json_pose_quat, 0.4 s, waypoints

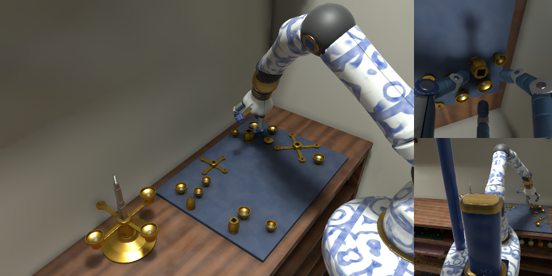R 614 -200 101, 33 -20 -92, 80 -47 38, 52, tips 0 -31 148, 31 18 147, -31 18 146. Base. Camera 55 663 802, 53 -60 -60, -77 -64 -3
{"arm": {"position": [0.614, -0.200, 0.101], "rotation": [0.172, 0.852, 0.485, 0.093], "gripper": 0.052, "thumb": [0.000, -0.031, 0.148], "index": [0.031, 0.018, 0.147], "middle": [-0.031, 0.018, 0.146]}, "base": [0.000, 0.000, 0.000]}

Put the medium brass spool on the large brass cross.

{"arm": {"position": [0.613, -0.200, 0.101], "rotation": [0.173, 0.852, 0.486, 0.093], "gripper": 0.046, "thumb": [0.000, -0.021, 0.147], "index": [0.031, 0.017, 0.147]}}
